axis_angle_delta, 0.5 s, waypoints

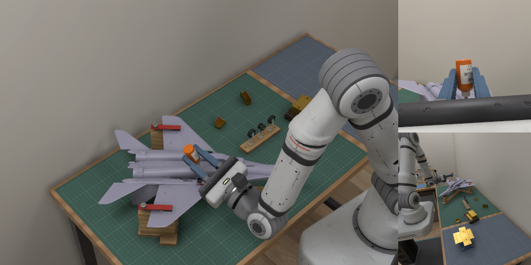R 379 357 201, 96 21 17, 14 -93 34, 24. Camera -315 817 1131, 57 -40 -72, -57 -82 0

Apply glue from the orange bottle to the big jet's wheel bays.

position: 2.9 0.6 9.7; rotation: 0.51 -0.26 0.82 12.4; gripper: 2.1
